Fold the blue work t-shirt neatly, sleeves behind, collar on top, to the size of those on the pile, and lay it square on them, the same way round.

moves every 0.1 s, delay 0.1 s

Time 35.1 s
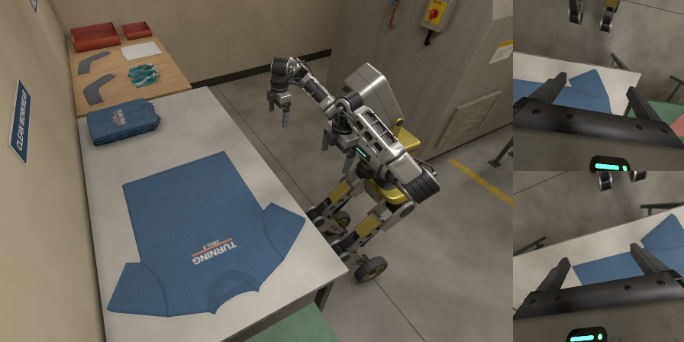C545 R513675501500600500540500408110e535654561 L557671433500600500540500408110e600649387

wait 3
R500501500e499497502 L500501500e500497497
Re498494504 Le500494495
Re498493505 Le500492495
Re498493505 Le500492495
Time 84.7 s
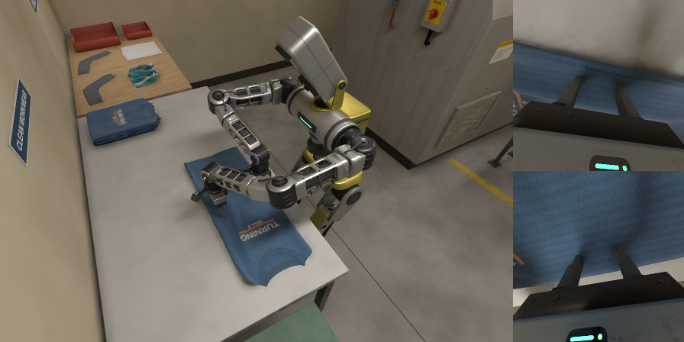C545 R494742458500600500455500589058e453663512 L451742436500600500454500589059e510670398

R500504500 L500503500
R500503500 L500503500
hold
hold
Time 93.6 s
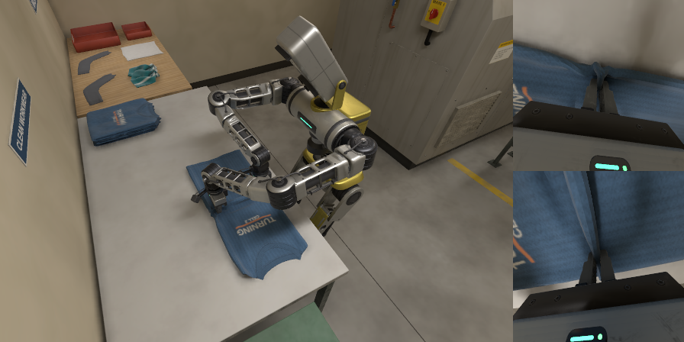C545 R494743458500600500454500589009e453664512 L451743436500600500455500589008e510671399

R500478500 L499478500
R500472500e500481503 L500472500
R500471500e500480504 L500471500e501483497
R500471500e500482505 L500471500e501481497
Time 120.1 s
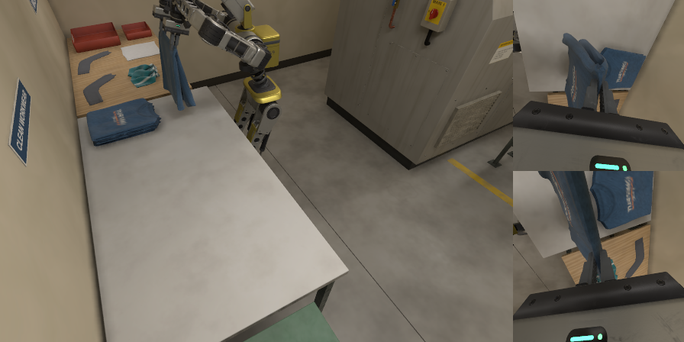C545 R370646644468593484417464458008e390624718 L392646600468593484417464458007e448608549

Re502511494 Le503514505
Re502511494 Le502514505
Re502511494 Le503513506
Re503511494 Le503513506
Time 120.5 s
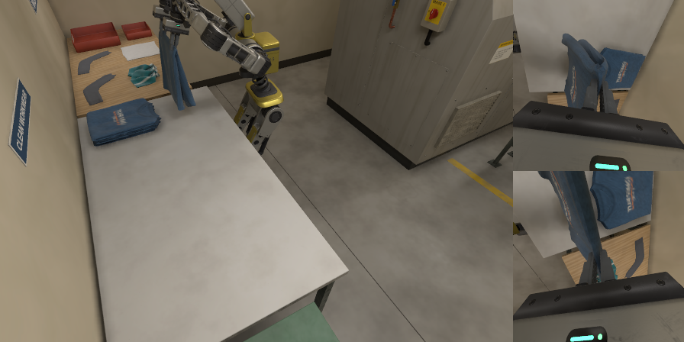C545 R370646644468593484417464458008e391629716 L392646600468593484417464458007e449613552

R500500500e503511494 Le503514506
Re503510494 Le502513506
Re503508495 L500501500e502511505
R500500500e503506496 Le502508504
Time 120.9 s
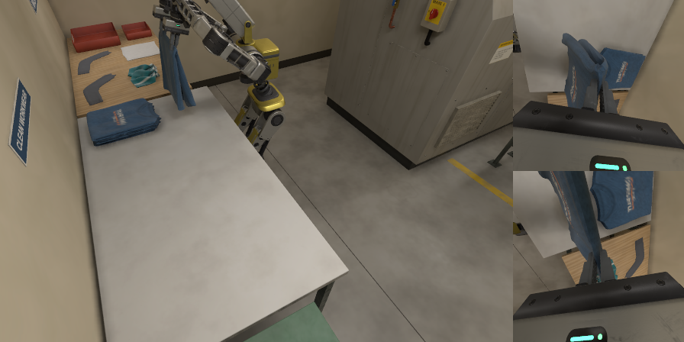C545 R370646644468593484417464458008e392634713 L392646600468593484417464458007e450619555

R500501500e502506496 Le502507504
Re501505497
hold
hold
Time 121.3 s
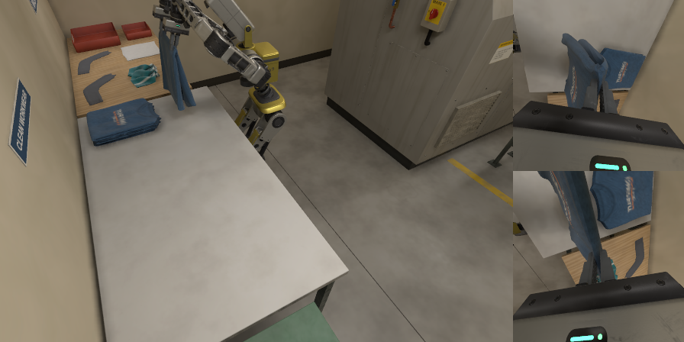C545 R370646644468593484417464458008e393636711 L392646600468593484417464458007e451622557

hold
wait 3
B501500500
B503500500
B504500500
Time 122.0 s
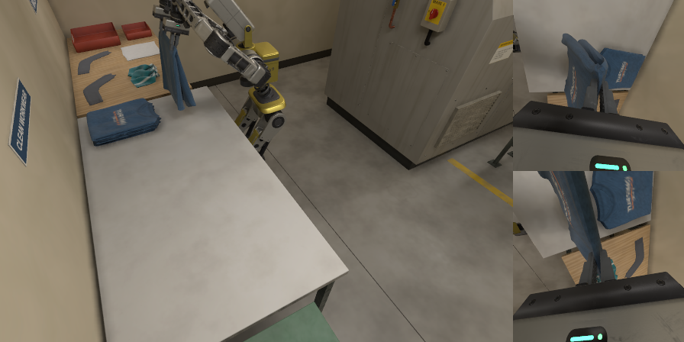C545 R370646644468593484417464458008e393636711 L392646600468593484417464458007e451622556

B505500500
B506500500
B508500500
B509500500
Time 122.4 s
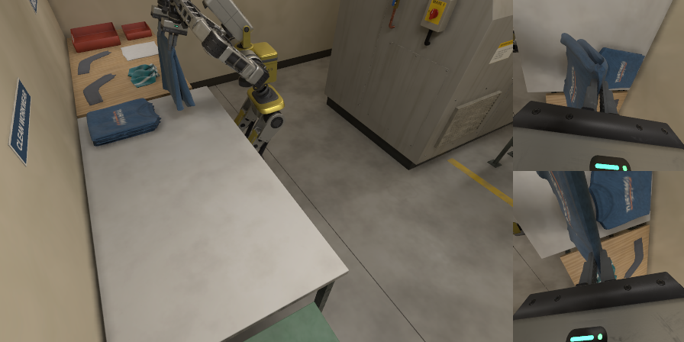C545 R367646643468593484417464458008e391636711 L390646599468593484417464458007e449622556

B509500500
B509500500
B510500500
B511500500
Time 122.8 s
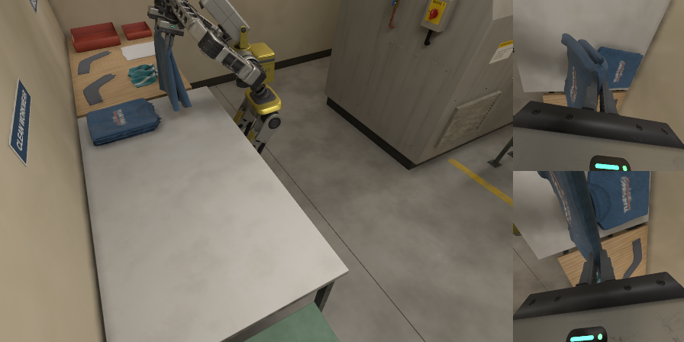C545 R364646641468593484417464458008e388636709 L386646598468593484417464458007e445622554

B511500500
B510500500
B509500500
B509500500
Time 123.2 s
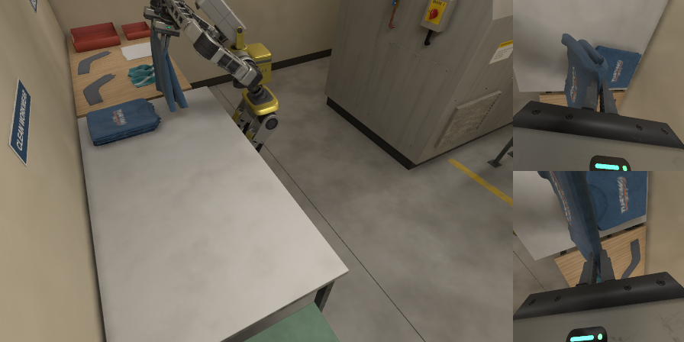C545 R359647639468593484417464458008e383636708 L381647596468593484417464458007e441622553

B509500500
B508500500
B507500500
B505500500
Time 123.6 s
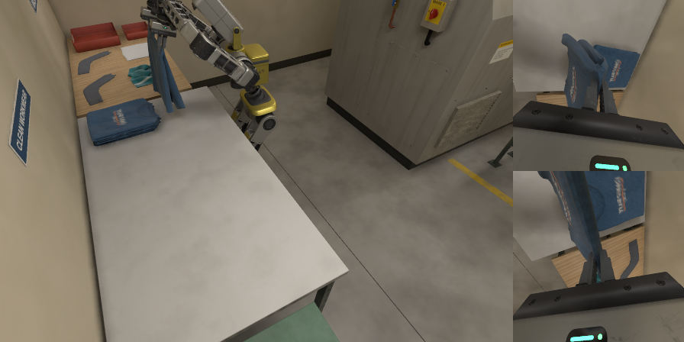C545 R356647638468593484417464458008e380636706 L378647595468593484417464458007e437622551

B504500500
B503500500
hold
hold
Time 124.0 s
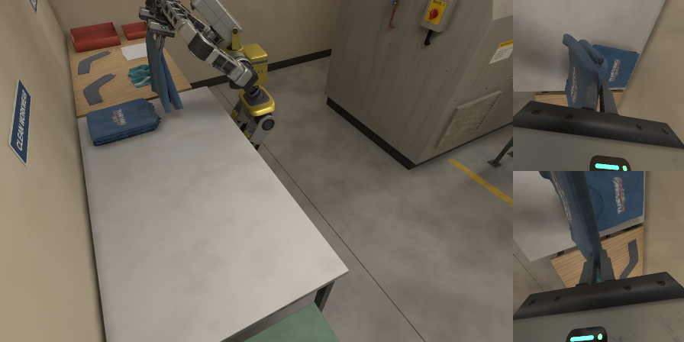C545 R354647638468593484417464458008e378636705 L377647594468593484417464458007e436622551

hold
hold
hold
hold
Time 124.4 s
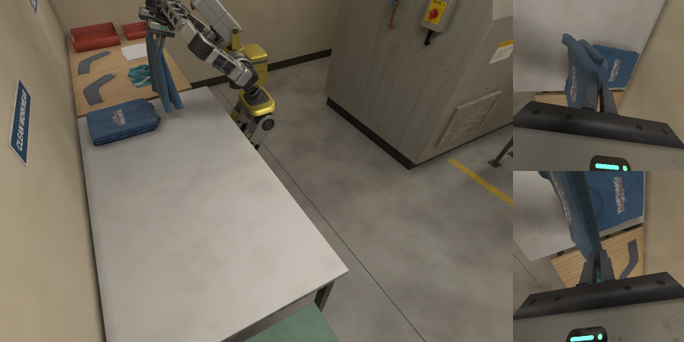C545 R354647638468593484417464458008e378636705 L377647594468593484417464458007e436622551

hold
hold
hold
hold
hold
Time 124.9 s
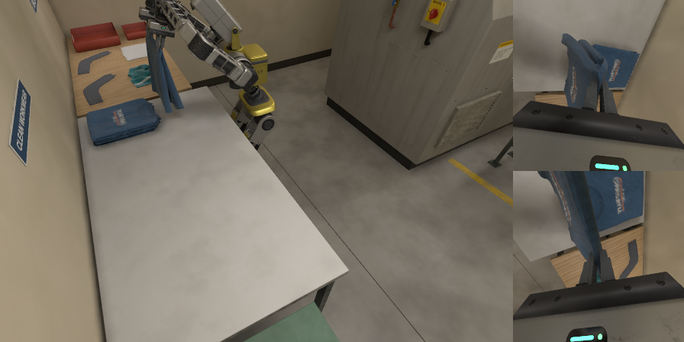C545 R354647638468593484417464458008e378636705 L377647594468593484417464458007e436622551

hold
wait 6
R496503499 L496503499
R491506498e501499502 L491506498e500499501
R486508497500500501500e503497503 L486508496e501498502
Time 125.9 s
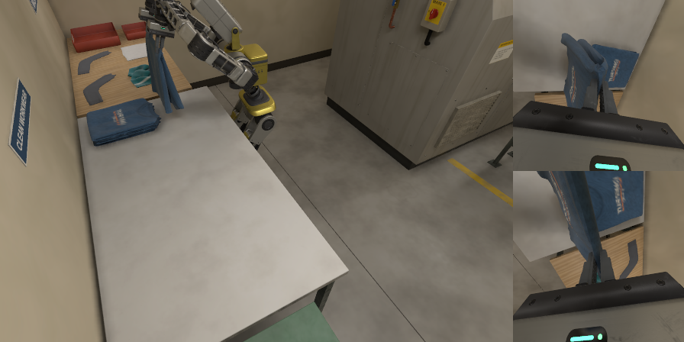C545 R353647637468593484417464458008e378637705 L375647594468593483417464458007e435623551

R484509496e503497502 L484509495500500501500e498501502
R482511494e501498500 L482511494e494505501
R480511492499500501500e499501497 L480512492500500501500e492506500
R480511491499500502500 L480511491499500502500
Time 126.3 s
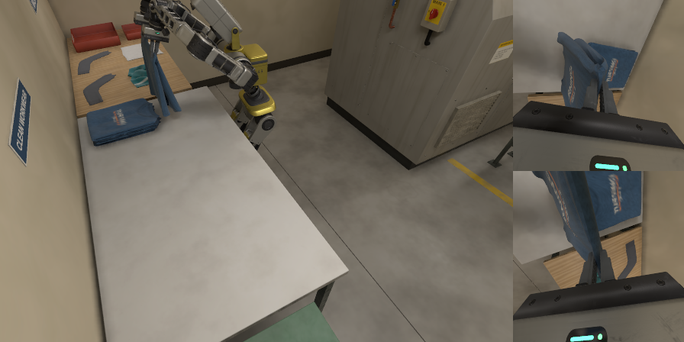C545 R346652635467593484417463458008e379635706 L368652592467593484417464458007e434623551

R481511491 L481511491
R481510490499499502500 L481511491499500502500
R480510489499500503500 L480510490499500502500
R480511490498500503500 L480510490499499503500
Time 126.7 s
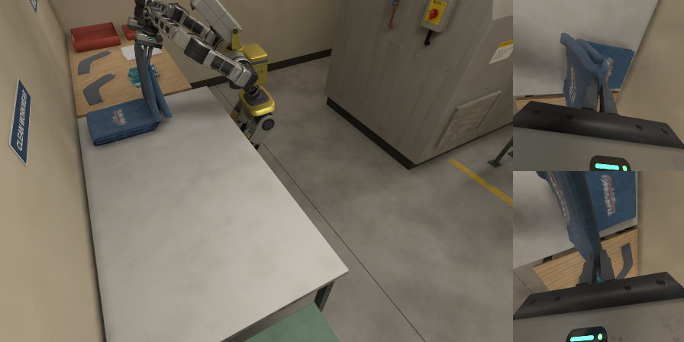C545 R337656631465592482418461458008e376637703 L360657588465592482418461459007e431626551

R481511490 L481511489499499503500
R481510490499500503500 L481511490499500503500
R481511489499500503500 L481511490499500503500
R481511491498500503500 L481511490498500503500
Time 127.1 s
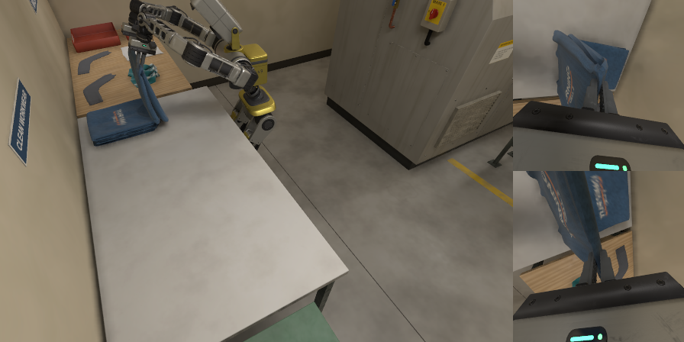C545 R329661627461590481420457459008e374640699 L351661583462590481419457459007e428630551

R481512491498500503500 L481511490498500503500
R481511490499500503500 L481511490
R481512490499500503500 L481512490499500503500
R482512490498500503500 L481513491499500503500
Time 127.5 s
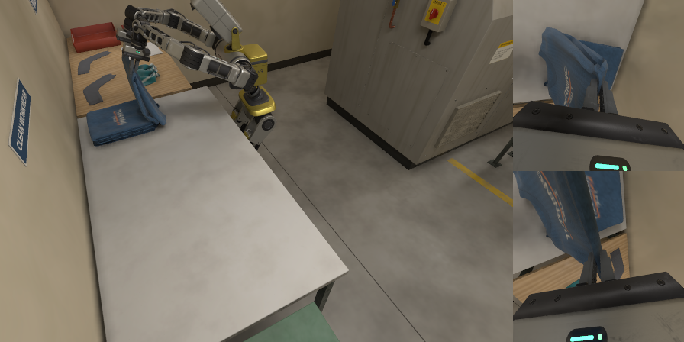C545 R320666623458588479421453460008e372643696 L343666579459589479421454460007e424634551

R482513491498500503500 L482512491498500503500
R482513491498500503500 L483513491498500503500
R483514491499500503500 L483514491498500504500
R483514491499500503500 L483515491499500504500
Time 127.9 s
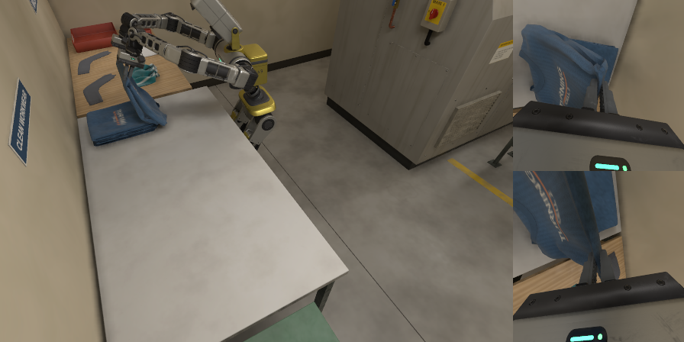C545 R312672619455586477423449461008e370646692 L335672575455586477423449461007e421638552

R483515491498500504500 L483515492499500504500
R485514492498500504500 L485514492498500503500
R487513494498500503500 L487512493498500503500
R490510495498500502500 L490510495499500503500
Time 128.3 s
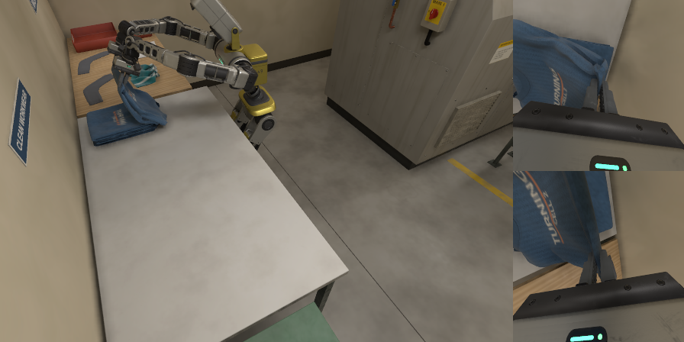C545 R306679615451583475426445462008e369650689 L328679571451584475425445463007e419643552

R493508496499500502500 L493507496
L496504498
R499501500 L499501499499500501500
hold
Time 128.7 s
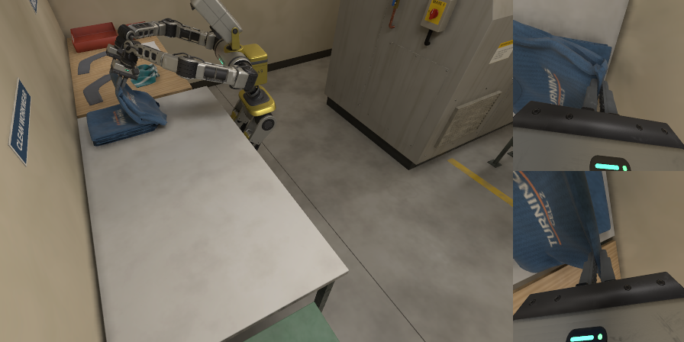C545 R303681614449582474427443463008e368652688 L325682570449582475427443463007e417645552

hold
hold
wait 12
R497503498499500501500 L497503498
R493506496499500502500 L493507496499500502500e498501502
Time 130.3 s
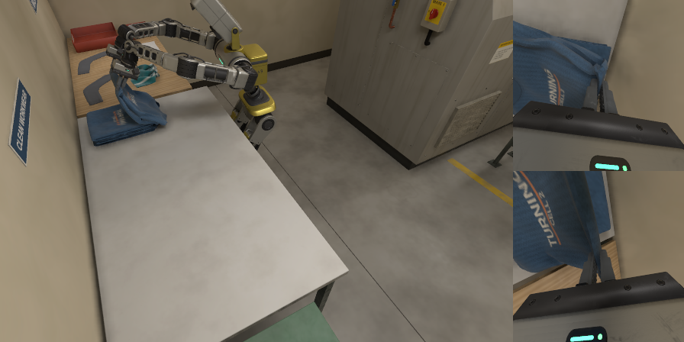C545 R303681614449582474427443463008e368652688 L325681570449582474427443463007e418645552

R489510494499500503500 L489510495499500503500
R487512493499500503500 L487511494498500504500
R486514492498499504500 L486514493498500504500
R484515492498500505500 L485516493498500504500
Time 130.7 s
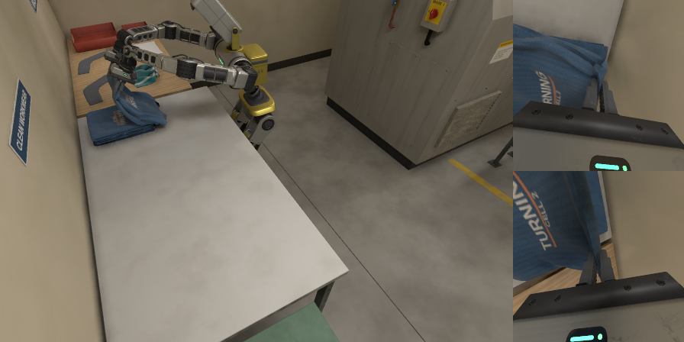C545 R298686611446579473429439464008e367655686 L320686568445579472429439465007e416647553

R484515493497500505500 L484516492498500504500
R485516492497500504500 L484516491498500505500
R485516492498500504500 L485516492497500505500
R485516492498500505500 L486516493497500505500
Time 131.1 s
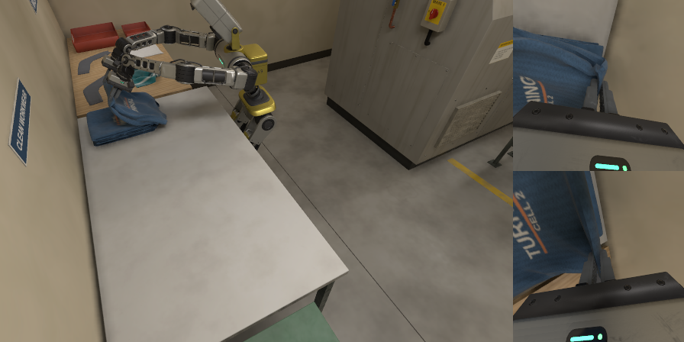C545 R291693608441575470433434466008e366659683 L313693564440575470433433466007e414652554

R485516493497500505500 L485516493498500505500
R486517493497500505500 L485516492498500505500
R486517492497500506500 L486517492497500505500
R486517492497500506500 L486517493497500506500
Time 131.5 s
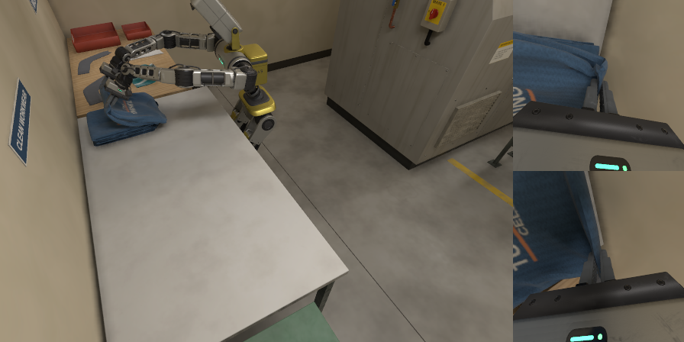C545 R285700605436569467438428469008e366664679 L307700561436569468438428469007e411658556

R486517493497500506500 L486518493497500506500
R486517494497500506500 L486517493497500506500
R488517494497500505500 L488516494497500506500
R489515494498500505500 L490514494497500505500
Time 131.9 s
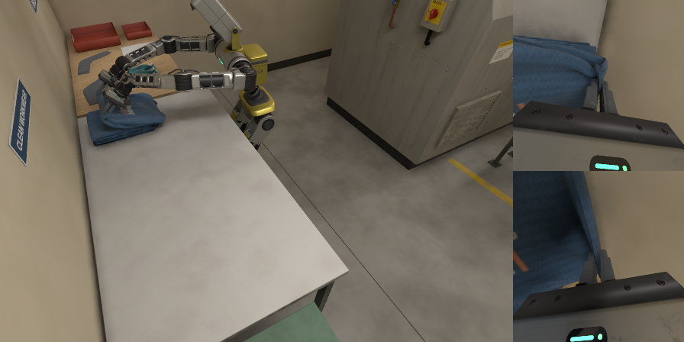C545 R279708602430562464445422472008e365670675 L301708558430562465444422472007e409665559

R492511495498500504500 L492511496498500504500
R494508497498500503500 L494508498499500503500
L497505498499500502500
L498501499
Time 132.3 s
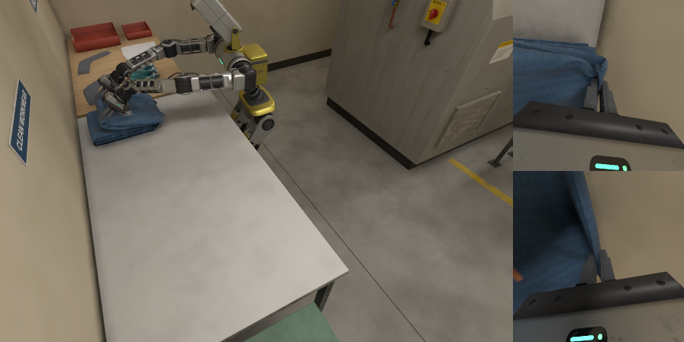C545 R276713600427557463449418474008e366675672 L298713556427558463448418474007e408670561

hold
R500500500
hold
hold
R498500499500500501500 L499500499500500501500
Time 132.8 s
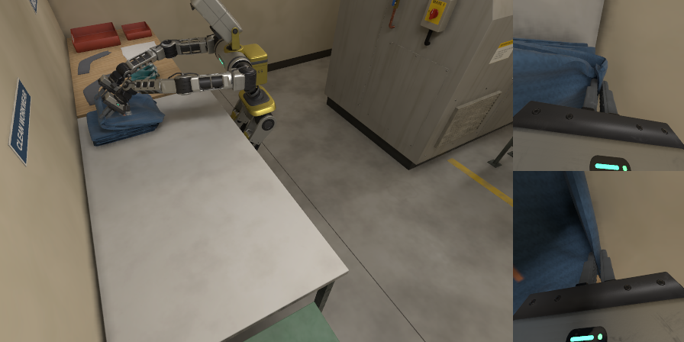C545 R276713600427557463449418474008e366675672 L298713556427557463449418474007e408670562

R496501498499500502500 L497501498499500502500
R494502497498500504500 L494503496498499504500
R493503497498500505500 L492503497497500505500
R492504496497500505500 L492503496497500505500
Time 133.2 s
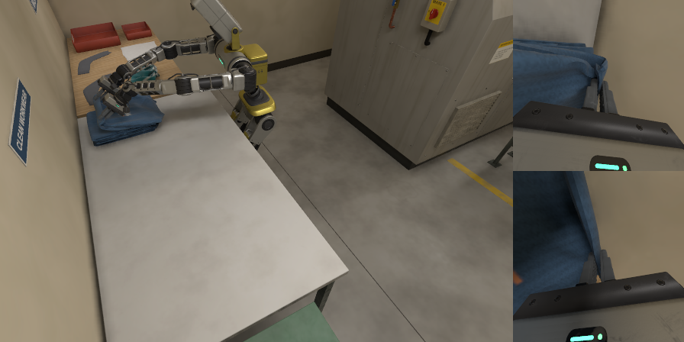C545 R274713599425554462452416476008e366676671 L296714555425554462452416475007e407672563

R491504496497500505500 L492503495497500506500
R492504496497500506500 L492504496497500506500
R493504496497500506500 L493504496497500505500
R495504496498500504500 L494503498498500504500
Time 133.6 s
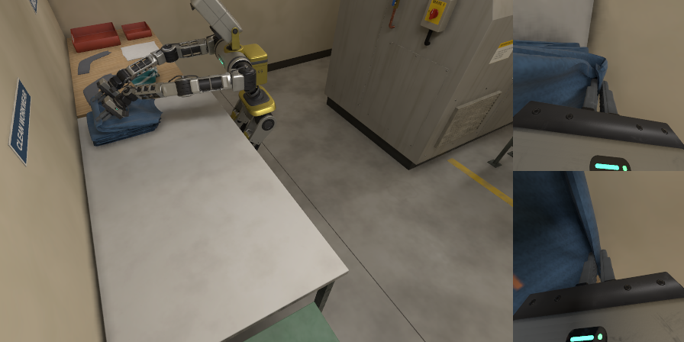C545 R270715597421546460459411479008e367679667 L293715554421546460459411479007e407676566

R496502498498500503500 L496502498499500504500
R497500499 L498501498499500502500
hold
hold
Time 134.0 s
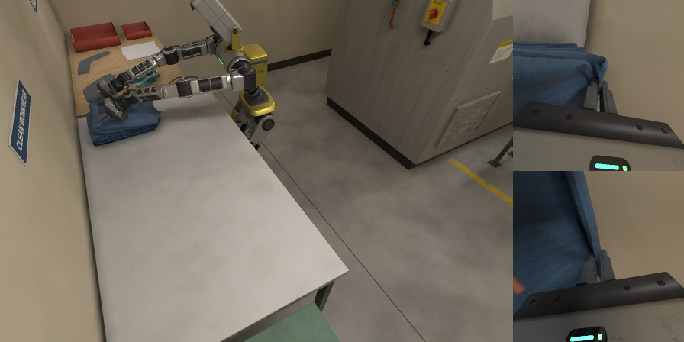C545 R269716596419542459462409481008e368681665 L291716553419543459462409481007e406679568

hold
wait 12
R499498500500500501514 L499498500500500501515
R498495499499500502532 L498495499499500502533
R498492499499500503500 L497492499499500502500
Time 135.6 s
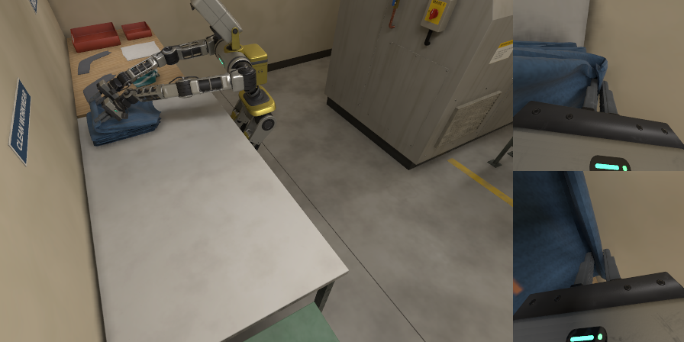C545 R269715596419542459463409481034e368681665 L291715553419542459463409481021e406679569

R498491499499500502518 L497491499499500502522
R498491499499500502500 L498491499498500503500
R498490498498500503518 L498490499498500503518
R498489498498500503500 L498490499499500503500
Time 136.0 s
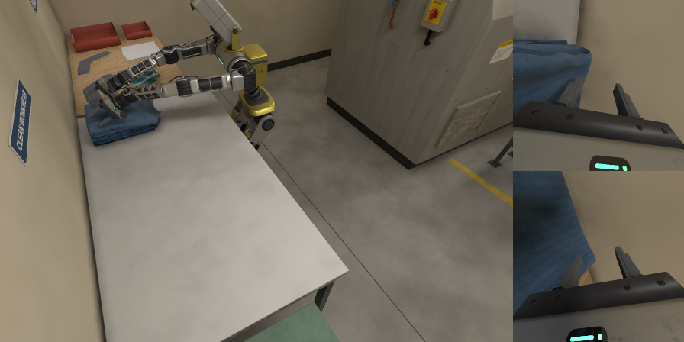C545 R268711596418538458466408483072e368680665 L290711552417538458466407483072e406678569

R498490500498500503500 L498490499499500503500
R499494500 L499494499
R499498500500500501500
hold
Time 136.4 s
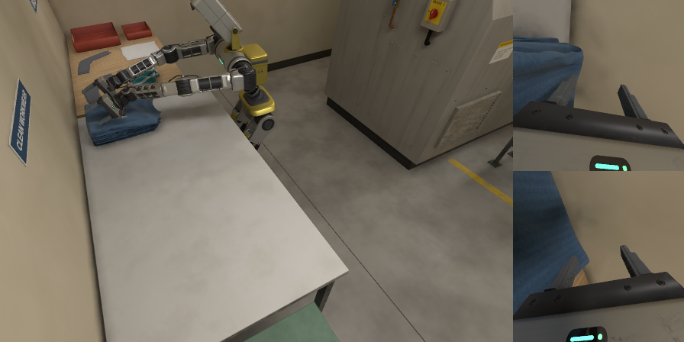C545 R267708596416534457469406485076e368680666 L289708552416535458469406484076e406677568

hold
R504490502502500497504 L504490502501500497505
R509480504504500493510 L509480504503500493511e504472488
R515470508505500490500 L516470507505500490500
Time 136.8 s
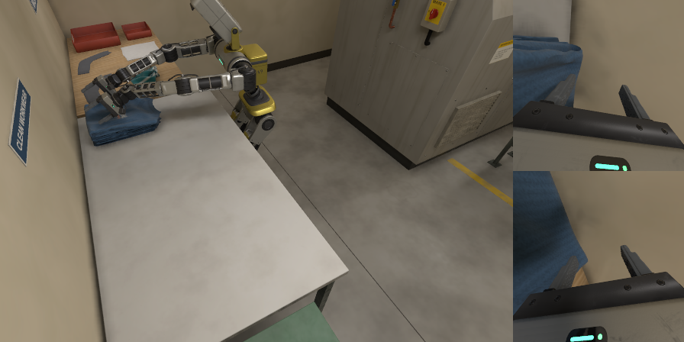C545 R268705596417537458467407483086e367678666 L290705552417538458466407483087e406675567

R520468510506500488504 L520468510506500488504
R524467513506500488500 L525467510507500488500
R528469513506500488504 L529468511506500488504
R530470515506500488500 L532469510506500489500
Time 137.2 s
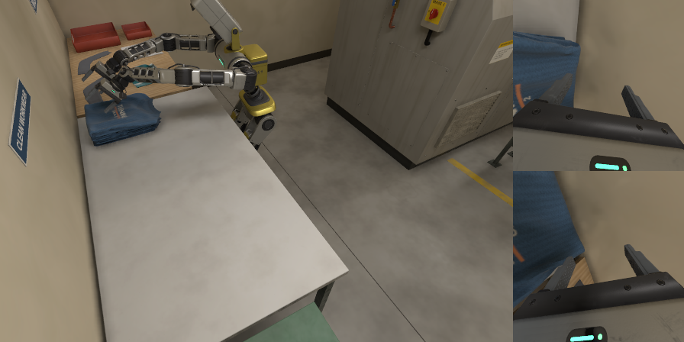C545 R277692601425554462452416476094e366667675 L300692556425554462452416475095e410659560

R532471517506500489504 L535471510506500489503
R533472518506500489500 L537473510506500489500
R534474518506500489503 L537474511506500489503e516474489
R534475518505500489500 L537475511506500489500
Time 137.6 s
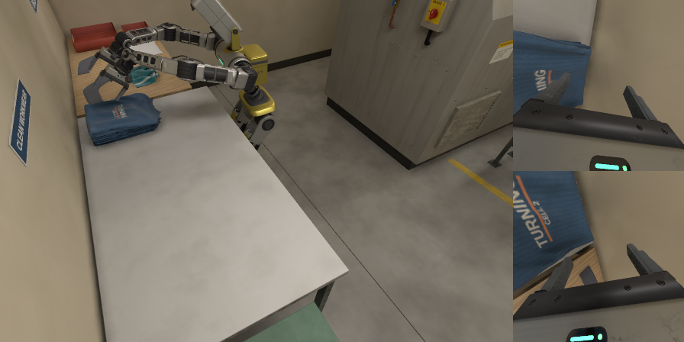C545 R291679608435568467439427469101e367656683 L315679561435569467439427469101e417647552

R534475518505500490500 L537475511505499490500
R534476518505500490500 L537476511505500490500
R534477517505500490504 L538476511505500491504
R534477518505501491500 L538477511505500491500
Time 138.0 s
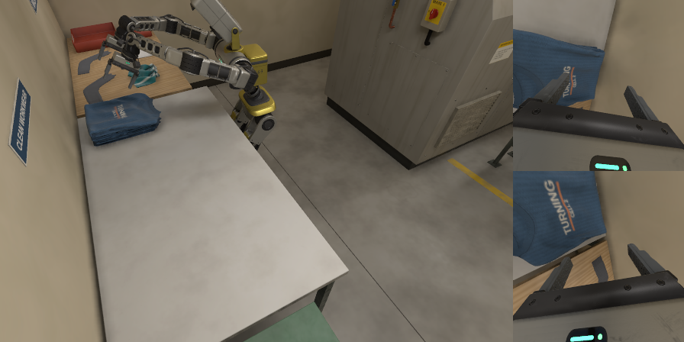C545 R306668615446579472429439464105e369648690 L331669566446580473429439464105e423638548

R536477519505501491500 L539478512505499491500e515483496
R536478520504501491500 L540478513504499491500e515483497
R536480519504500491504 L540479512504500491504e514486497
R534482518504500492500 L537482511505500491500e513489497
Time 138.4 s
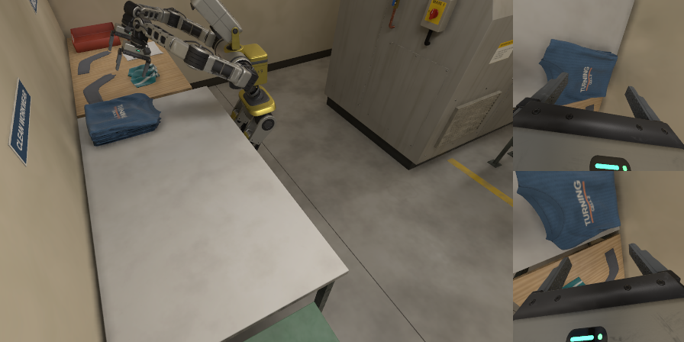C545 R322659623456587478422451460109e373641694 L349659571456587478422451461109e430631546

R531484516504500492500 L533485510504500492500
R525488513503501494500 L526488509503500494500
R517492509502501496500 L519492506502499496500
R509496505 L510496503
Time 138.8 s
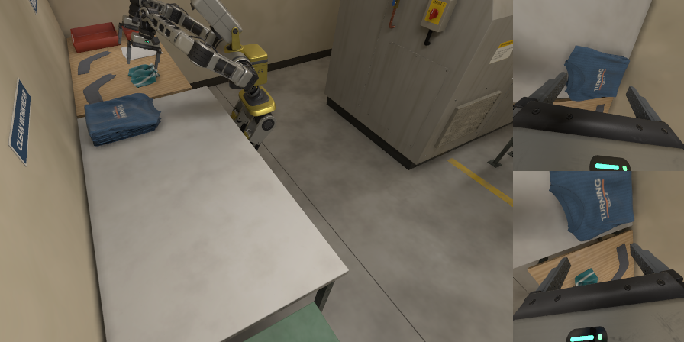C545 R334653629465592482418461458109e375637698 L362653575465592483418461459109e435627544

R502499502501500499500
hold
hold
hold
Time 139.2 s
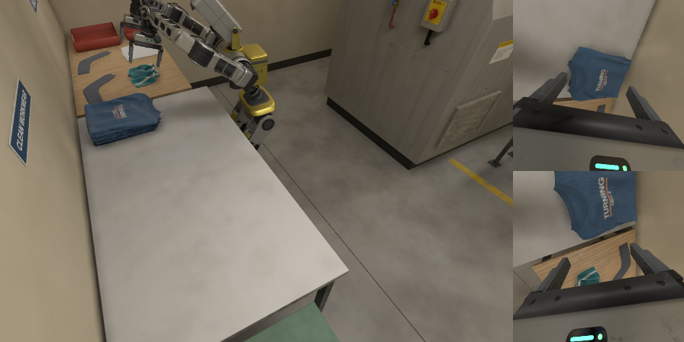C545 R335652630466593483417462458109e376636698 L363652575466593483418462458109e436627544

hold
hold
hold
hold
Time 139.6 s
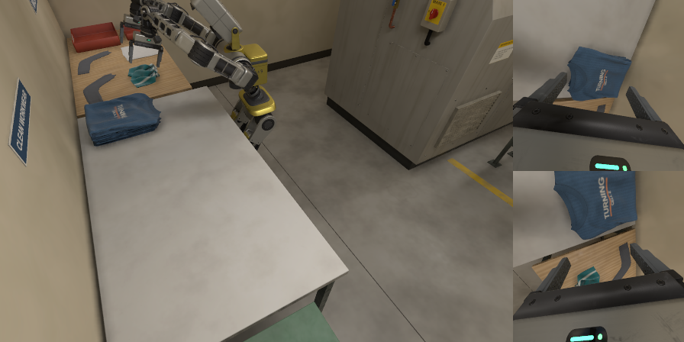C545 R335652630466593483417462458109e376636698 L363652575466593483418462458109e436627544

hold
hold
hold
hold
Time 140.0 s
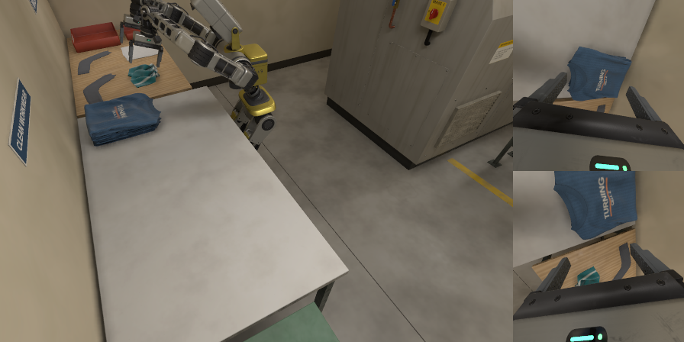C545 R335652630466593483417462458109e376636698 L363652575466593483418462458109e436627544

done
